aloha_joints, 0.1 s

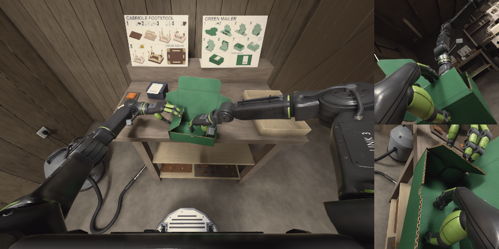R joints 96 31 -123 95 86 -23 9, 506 -61 877, 2 -1 -100, 53 85 0, 54, tips 15 13 124, 24 82 125, 6 82 125, -10 40 66, -21 39 60. L joints 56 22 -49 43 140 -87 -98, 535 65 957, -11 -78 -61, 10 60 -79, 73, tips 15 -3 126, 23 -91 126, 6 -91 126, -10 -41 63, -22 -39 57. Torso joints 444. Base. Head 0 49. Camera 99 0 1410, 66 0 -75, 0 -100 0
[0.972, 0.379, -0.857, 0.745, 2.441, -1.513, -1.707, 0.76, 0.015, -0.003, 0.126, 0.023, -0.091, 0.126, 0.006, -0.091, 0.126, -0.010, -0.041, 0.063, -0.022, -0.039, 0.057, 1.674, 0.544, -2.151, 1.652, 1.501, -0.393, 0.148, 0.56, 0.015, 0.013, 0.124, 0.024, 0.082, 0.125, 0.006, 0.082, 0.125, -0.010, 0.040, 0.066, -0.021, 0.039, 0.060, 0.444, 0.000, 0.000, 0.000, -0.001, 0.851]

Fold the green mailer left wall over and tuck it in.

[0.981, 0.385, -0.869, 0.766, 2.400, -1.493, -1.687, 0.72, 0.015, -0.006, 0.126, 0.023, -0.089, 0.126, 0.006, -0.089, 0.126, -0.010, -0.041, 0.062, -0.021, -0.039, 0.057, 1.652, 0.541, -2.158, 1.639, 1.488, -0.375, 0.145, 0.41, 0.014, 0.019, 0.124, 0.024, 0.081, 0.126, 0.006, 0.083, 0.126, -0.010, 0.040, 0.066, -0.021, 0.039, 0.059, 0.443, 0.000, 0.000, 0.000, 0.000, 0.848]
